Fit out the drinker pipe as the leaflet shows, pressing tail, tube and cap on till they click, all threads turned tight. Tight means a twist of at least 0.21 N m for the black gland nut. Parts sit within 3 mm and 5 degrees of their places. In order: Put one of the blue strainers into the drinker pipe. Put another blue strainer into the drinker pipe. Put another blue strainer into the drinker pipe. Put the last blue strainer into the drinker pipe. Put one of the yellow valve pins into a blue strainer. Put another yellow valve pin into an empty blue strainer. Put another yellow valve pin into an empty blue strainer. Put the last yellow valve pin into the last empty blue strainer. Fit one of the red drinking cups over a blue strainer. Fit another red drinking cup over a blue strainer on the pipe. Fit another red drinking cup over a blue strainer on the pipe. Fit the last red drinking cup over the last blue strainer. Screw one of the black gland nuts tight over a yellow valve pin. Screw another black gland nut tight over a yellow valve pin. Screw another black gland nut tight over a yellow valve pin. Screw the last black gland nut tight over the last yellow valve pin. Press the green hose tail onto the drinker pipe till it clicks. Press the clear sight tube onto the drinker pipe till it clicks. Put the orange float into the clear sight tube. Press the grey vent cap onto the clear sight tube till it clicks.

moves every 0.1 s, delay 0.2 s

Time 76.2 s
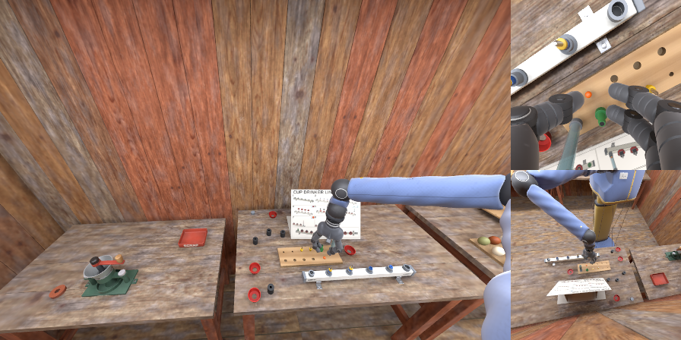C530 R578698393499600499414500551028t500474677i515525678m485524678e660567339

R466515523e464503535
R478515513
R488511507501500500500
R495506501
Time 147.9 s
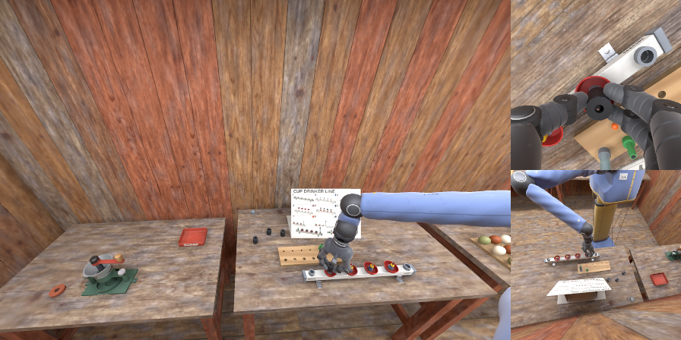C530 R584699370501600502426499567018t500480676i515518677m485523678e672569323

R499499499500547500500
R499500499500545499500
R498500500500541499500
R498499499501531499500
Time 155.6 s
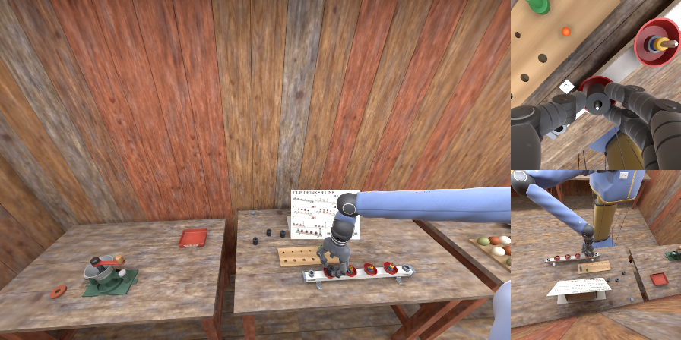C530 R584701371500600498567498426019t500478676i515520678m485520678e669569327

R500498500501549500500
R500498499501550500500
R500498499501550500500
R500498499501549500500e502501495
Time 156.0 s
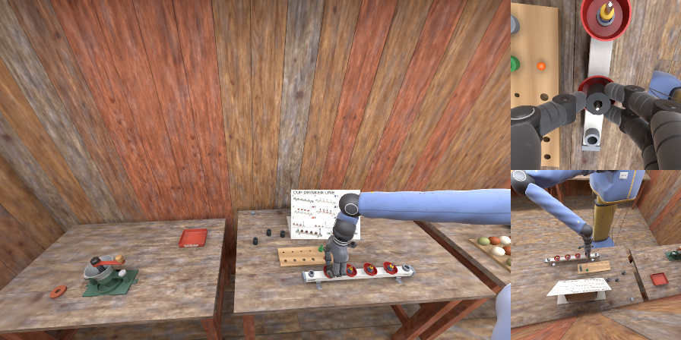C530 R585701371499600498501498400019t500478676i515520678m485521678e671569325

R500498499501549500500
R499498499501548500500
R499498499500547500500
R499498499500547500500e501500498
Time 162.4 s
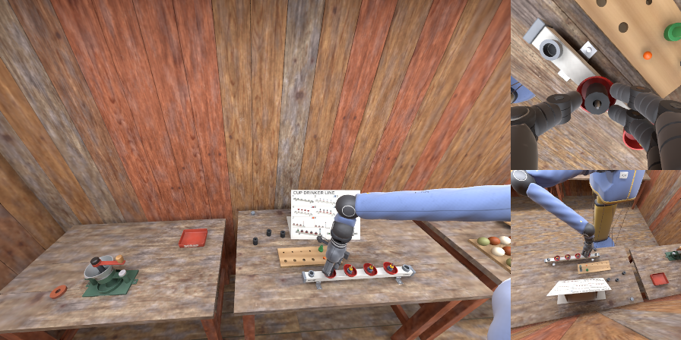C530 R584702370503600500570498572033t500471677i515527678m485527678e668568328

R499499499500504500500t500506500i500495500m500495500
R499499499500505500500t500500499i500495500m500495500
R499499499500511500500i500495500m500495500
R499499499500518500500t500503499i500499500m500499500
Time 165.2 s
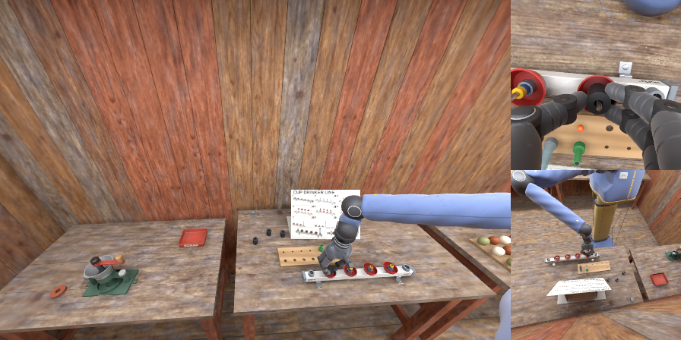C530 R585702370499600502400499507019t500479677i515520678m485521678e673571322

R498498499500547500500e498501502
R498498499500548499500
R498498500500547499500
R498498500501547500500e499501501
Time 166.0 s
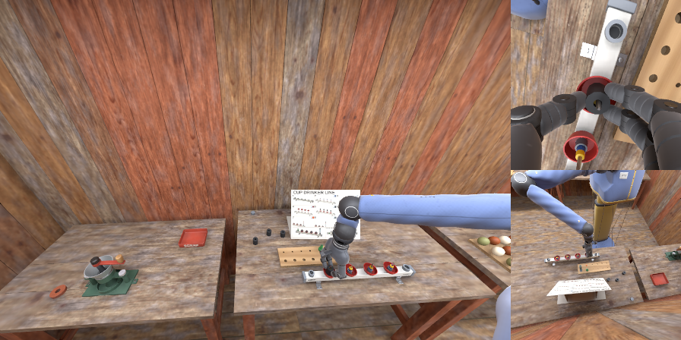C530 R585702370502600502482498598019t500478677i515520678m485520678e671572324

R499498500500515499500
hold
R500498499501500500500
hold
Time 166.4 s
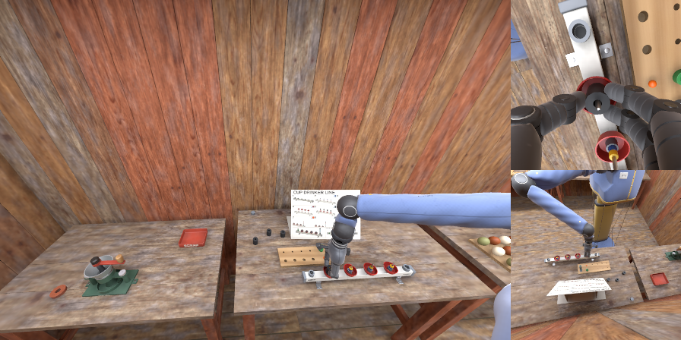C530 R584702370503600501526499597019t500478677i515519678m485520678e670572326

hold
R500497500500497500500t500507498i500495499m500494499
R500497500500494500500t500499500i500499500m500499500
R500497499500483500500t500499500i500501500m500502500
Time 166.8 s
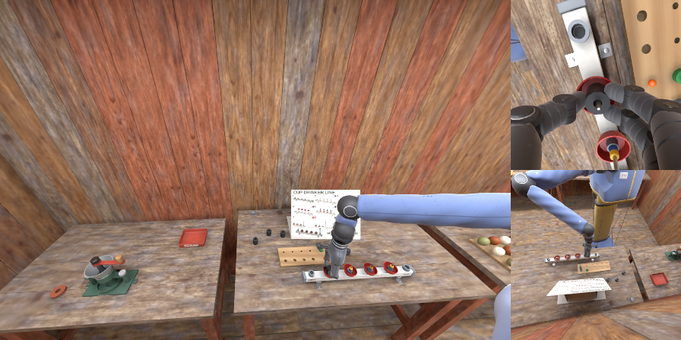C530 R584702370502600501526498597019t500478677i515519678m485520678e671572325

R500498499500471500500t500498500i500503500m500503500
R500498498500462500500t500498500i500504500m500505500
R500498498500456500500t500496499i500505500m500505500
R500498499500453500500e502496497
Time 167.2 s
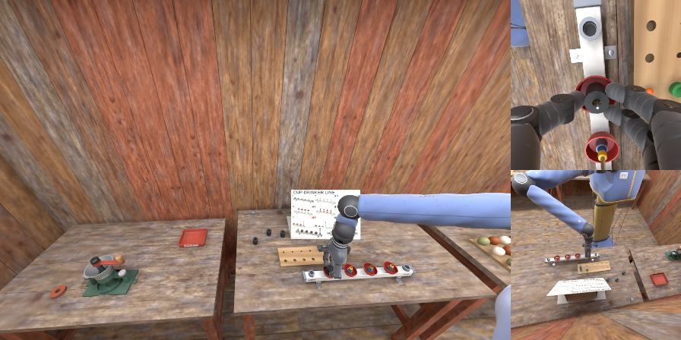C530 R585702370502600502495499600025t500474677i515522678m485522678e671572324

R500499499500453500500i500503500
R499499499500453500500m500501500
R499499499500454500500
R499498500500453500500t500501500
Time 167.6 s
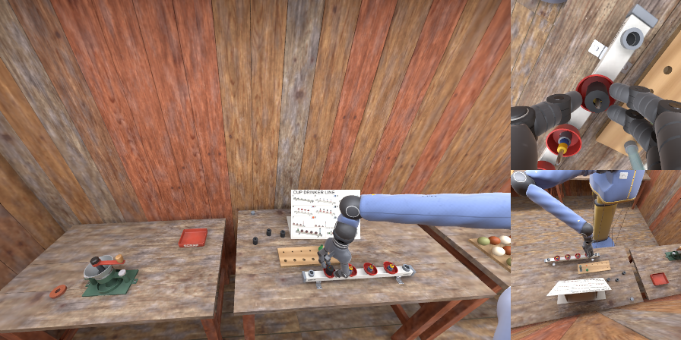C530 R585701370501600502433499574033t500471676i515526678m485526678e672571323

R500498499500453500500e502497497
R500498499500453500500
R499498500500453500500
R499499499500454500500
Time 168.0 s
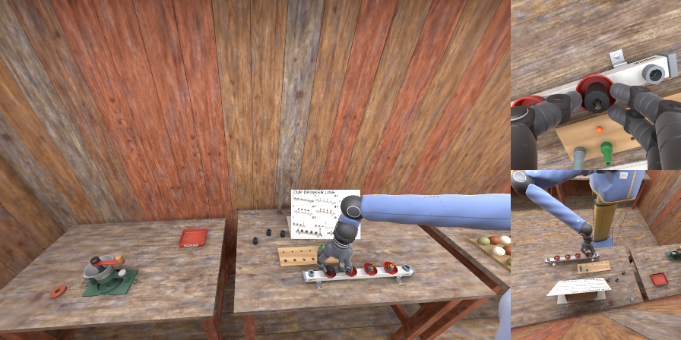C530 R585701370499600502401499514032t500472676i515527678m485526678e672571322

R499499499500453500500e500497500
R499499500500452500500
R498498500500451500500
R498498499500451500500
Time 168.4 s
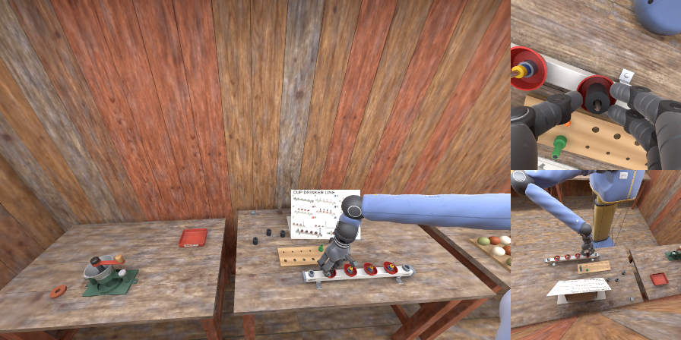C530 R585702370498600501416499446032t500472676i515527678m485527678e672571323

R499498499500451500500e500498501
R499499499500452500500
R498498500500451500500
R498498499499451500500e499496504
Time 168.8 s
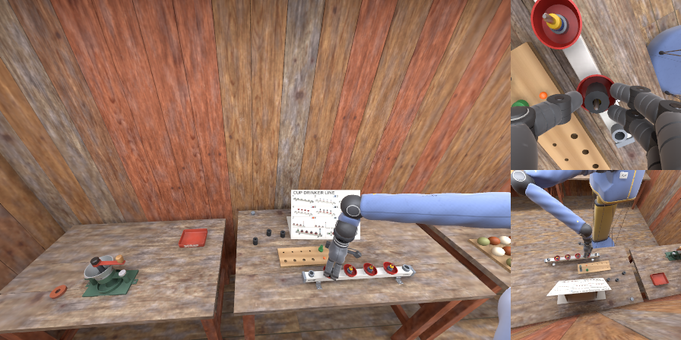C530 R585702371498600500473499404032t500472676i515527678m485527678e671570324

R499498498499451500500
R498498499500451500500
R498499498500451500500
R499499498500451500500e498498503
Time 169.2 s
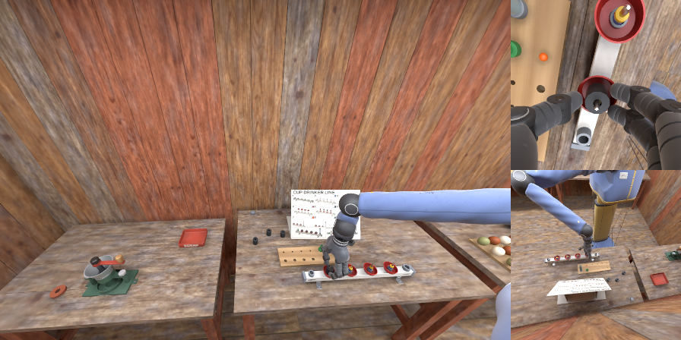C530 R584701371499600498535498406032t500472676i515527678m485527678e670569326

R499499498500451500500
R499498498500451500500
R499498498500451500500e500497501
R499498498500451500500
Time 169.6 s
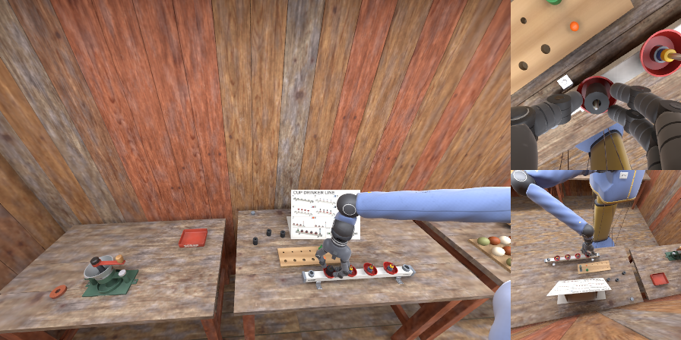C530 R584702370501600498592498462032t500472676i515527678m485527678e669569328

R499498498500451500500
R499499498500451500500
R500499498500455500500e502498498
R500498498499461500500
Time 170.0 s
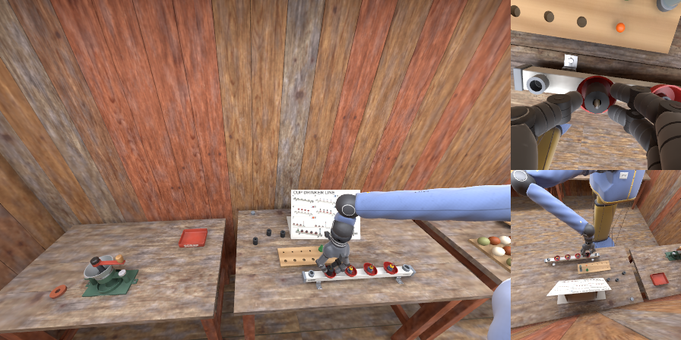C530 R584702370502600499597498524032t500472676i515527678m485527678e669568328

R499498499499476500500
hold
hold
hold
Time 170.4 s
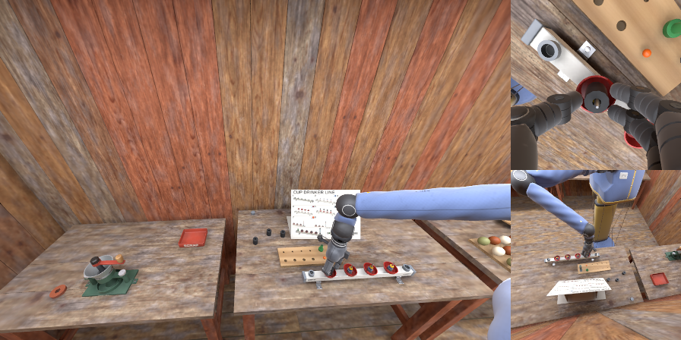C530 R584701370503600500570498571032t500472676i515527678m485527678e668567328

R499498499501502500500t500504500i500495500m500495500
R499499499501504500500
R499499499500505500500t500504500i500495500m500495500
R499499499500506500500t500501500i500495500m500495500
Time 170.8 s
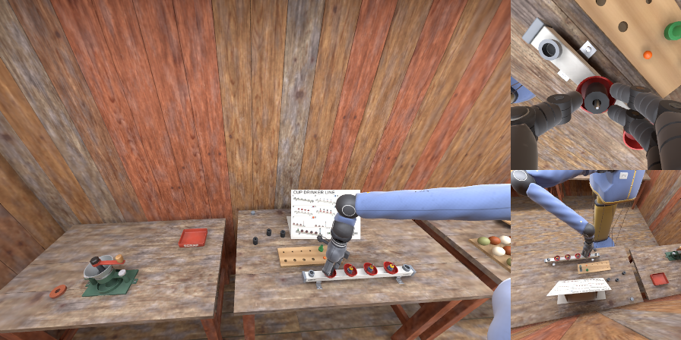C530 R584701370503600500570498571031t500473676i515526678m485526678e668567328

R499498499500512500500t500499500i500495500m500495500
R499498499500521500500i500495500m500499500
R499499500500534500500t500504499i500498499m500498499e501500499
R499499500500544499500t500510497i500495497m500494497
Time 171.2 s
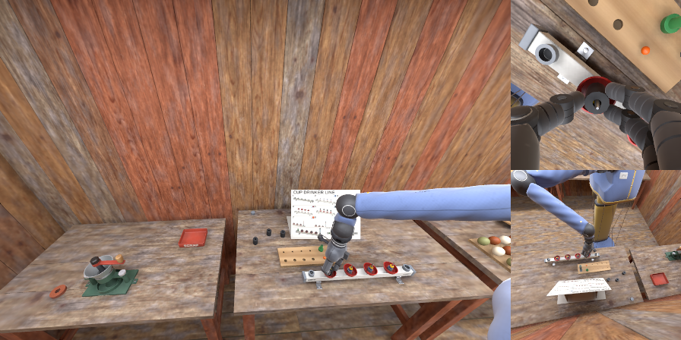C530 R584701370503600500581498559023t500474677i515520678m485521679e668567328

R499499499500548499500t500514495i500492496m500489496
R499498499501549500500t500513495i500491496m500489496e501501497
R499498499501550500500i500491497m500489496
R499498500501549500500t500512496
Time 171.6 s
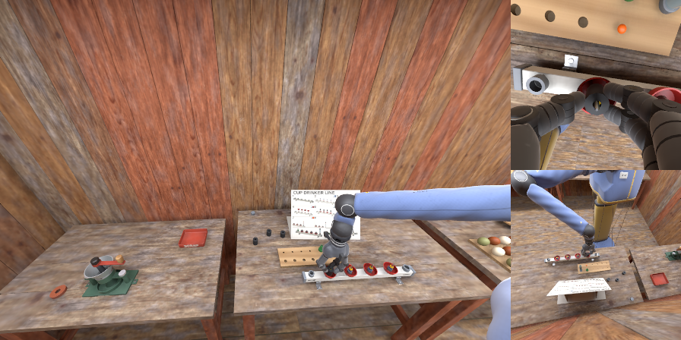C530 R584702370502600498600498499020t500477676i515518677m485520678e668568328

R499498500500549500500
R499498500500549500500
R499498500500550500500e504502494
R500498500501550500500
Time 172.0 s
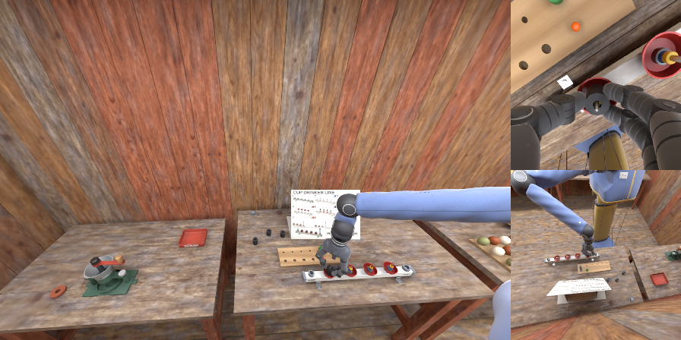C530 R584702371500600498580498440019t500477676i515518677m485520678e669569327

R500498500501550499500
R499498499501549499500e503500496
R499498499501549500500
R499498500501550500500
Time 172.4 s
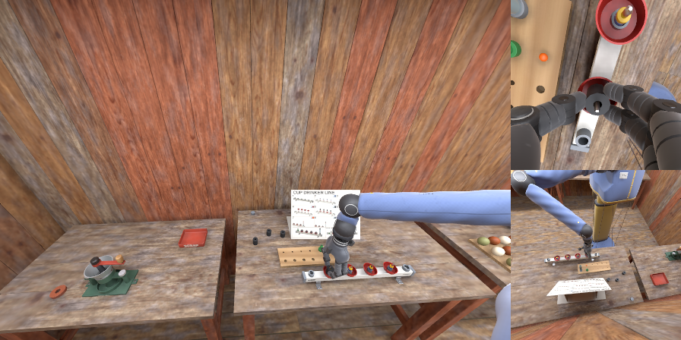C530 R585702371499600498518498402019t500478676i515519678m485521678e670570325

R500498500500549500500
R500498500501549500500e504500494
R499498500501548500500
R499498500501548500500
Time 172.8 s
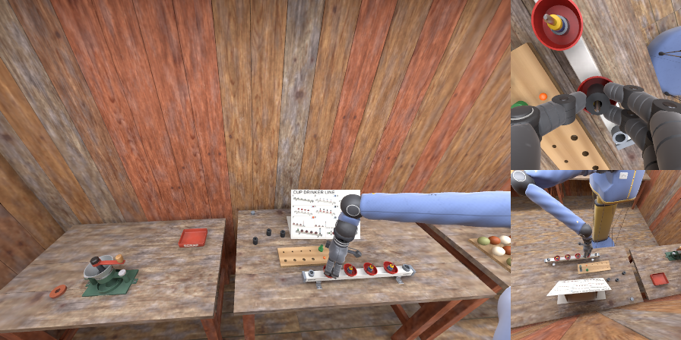C530 R585702371498600499441498419019t500478676i515519678m485521678e672570323

R500498500501548500500
R499498500501547500500e501500498
R499498500500547499500
R499498500500547499500
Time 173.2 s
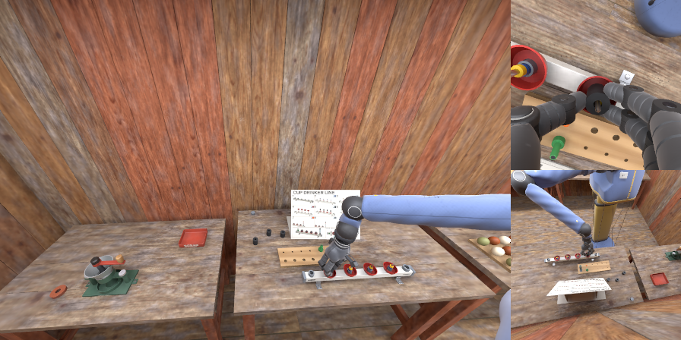C530 R585702370498600502403498478019t500478676i515519678m485520678e672571322

R499498500501547500500
R500498500501547500500
R500498500501548499500e499500502
R499498500500547499500
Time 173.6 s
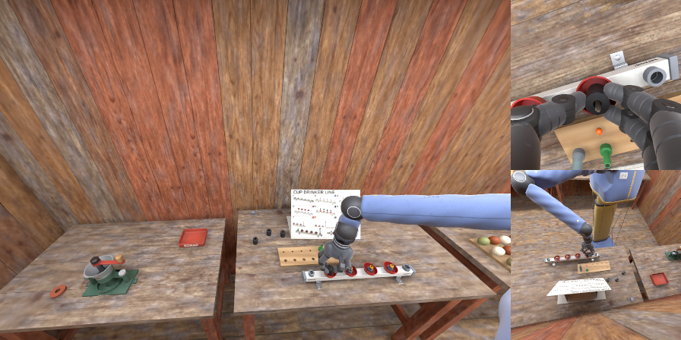C530 R585702370499600502407499537019t500478676i515519678m485520678e672571322

R499498500500547500500
R500498500501547500500
R500498499501548499500e498499503
R500498499500544499500
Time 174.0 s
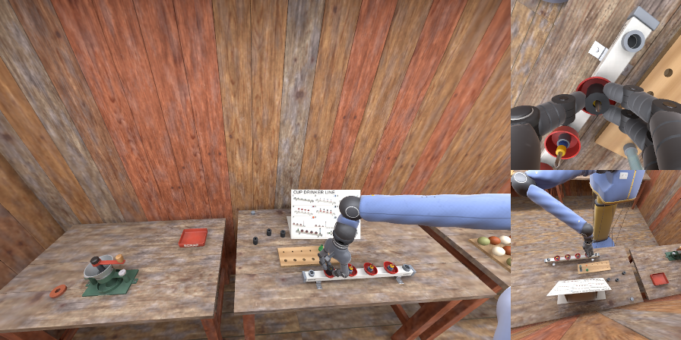C530 R585702370501600502453499588019t500477676i515518677m485520678e672572323

R499498500500540500500
R500498499500526500500
hold
R500498499500502499500
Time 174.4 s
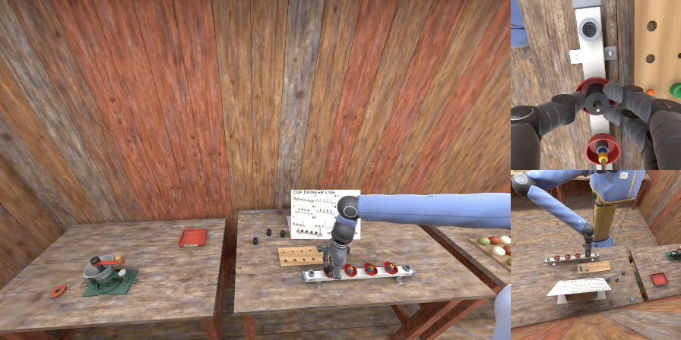C530 R584702370502600501516498599019t500477676i515518677m485520678e671573325

hold
hold
R500497499500497500500t500511496i500493497m500491497
R501497499500493500500t500504499i500497499m500496499
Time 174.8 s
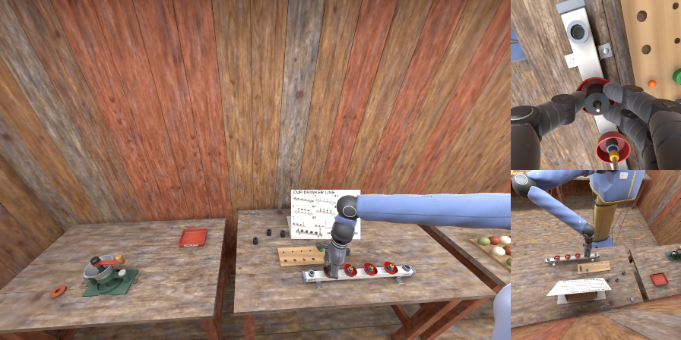C530 R584702370503600501526498597019t500477676i515518677m485520678e670573325

R501497499500483500500t500499500i500501500m500501500
R501497498500472500500t500498500i500502500m500502500
R501498498500462500500t500498500i500503500m500503500e503496496
R500498499500455500500t500497500i500503500m500504500
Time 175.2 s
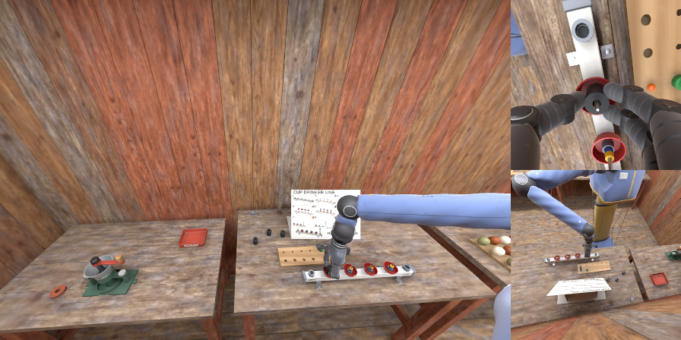C530 R584702370502600501515498599021t500476677i515519678m485520678e671573325

R499498499500453500500t500498500
R499498499500453500500i500502500
R500498499500453500500i500503500m500502500
R500499499500453500500t500499500i500503500m500502500e503497496
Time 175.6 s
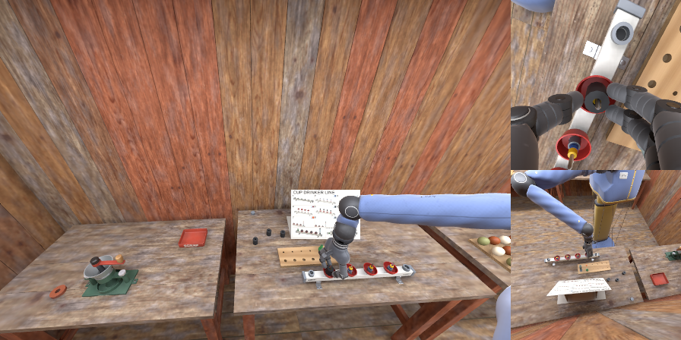C530 R585702370501600502447499585028t500473677i515523678m485524678e672572323

R500499499500453500500i500503500m500502500
R499498500500453500500
R499499499500453500500
R499499499500453500500e501496499
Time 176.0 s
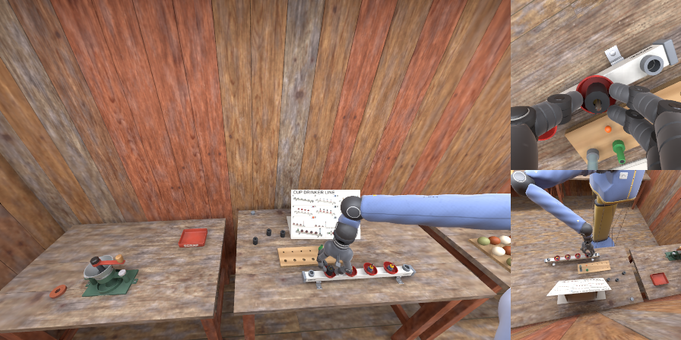C530 R585702370500600503405499530032t500472677i515526678m485526678e672571322

R499498500500453500500
R499498500500453500500
R499498499500453500500
R499498500500453500500
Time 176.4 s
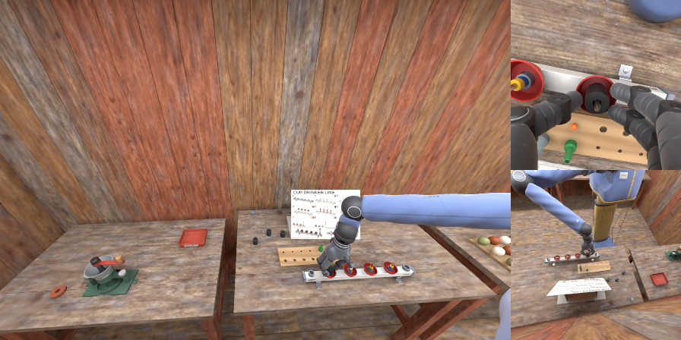C530 R585702370498600502408499462033t500472677i515527678m485527678e672571323

R499498500500452500500e499497502
R499499499500451500500
R498498499500450500500
R499499498500450500500
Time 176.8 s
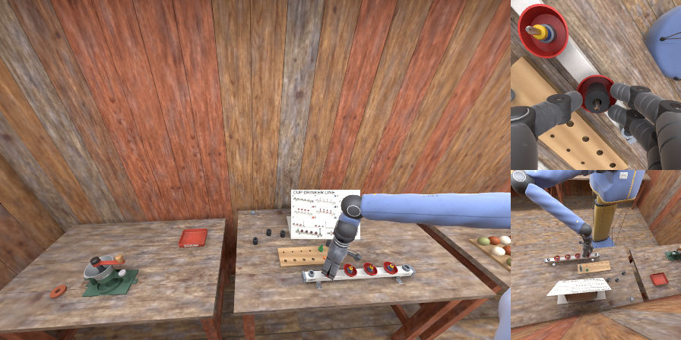C530 R585702371498600500455499411033t500472677i515527678m485527678e671570323

R499499499500451500500e497498504
R498499499500451500500
R498498499500451500500
R498498498500451500500e497498504
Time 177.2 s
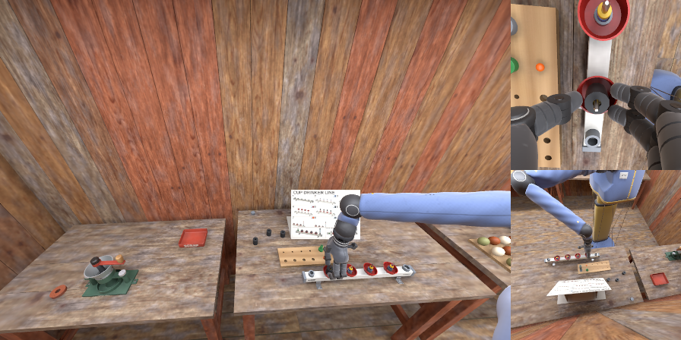C530 R585702371499600499517499402033t500472677i515527678m485527678e671570325

R498498498500451500500
R499498498500453500500
R499498498500458500500
R499498498500467500500e498498502
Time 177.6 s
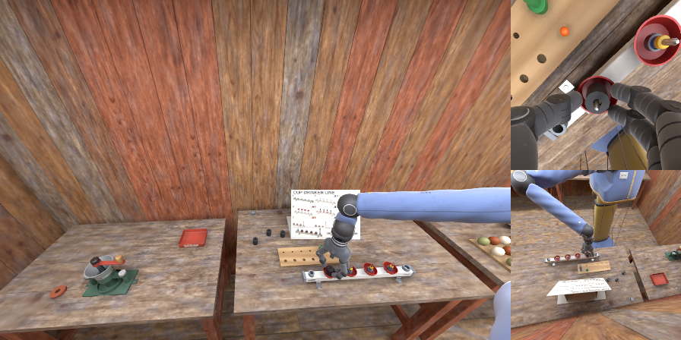C530 R584702370500600498579499438033t500472677i515527678m485527678e669569327

R499499499500483500500
hold
hold
hold
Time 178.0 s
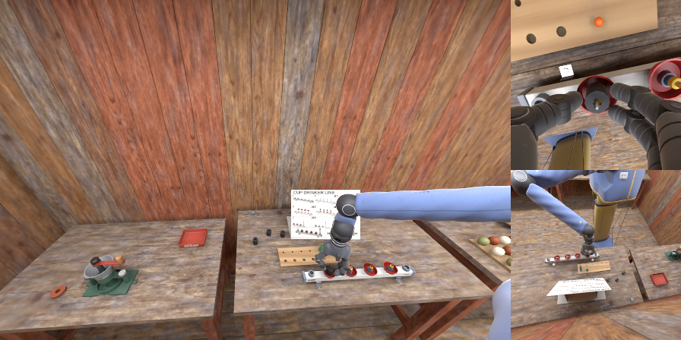C530 R584702370501600498598498481033t500472677i515527678m485527678e669568328

R500499499500502500500t500505500i500495500m500495500
R500499500500504500500
R500499500500505500500t500505500i500495500m500495500
R500499499500506499500t500499500i500495500m500495500
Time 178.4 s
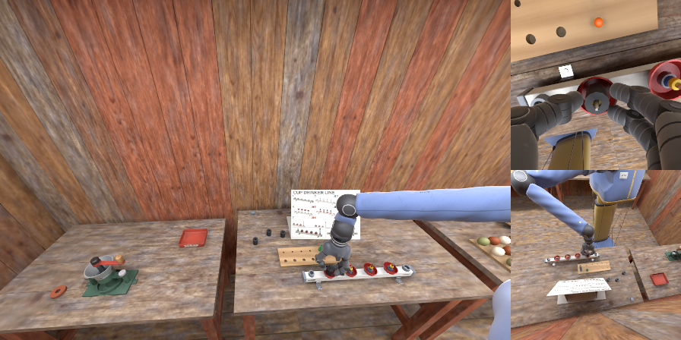C530 R584702371501600498598499479028t500474677i515525678m485525678e669568328

R500498499500512499500t500499500i500495500m500495500
R499498499500521500500i500495500m500499500
R499498500500533500500i500495500m500501500
R500499500501543500500t500505498i500497499m500495498e502501496
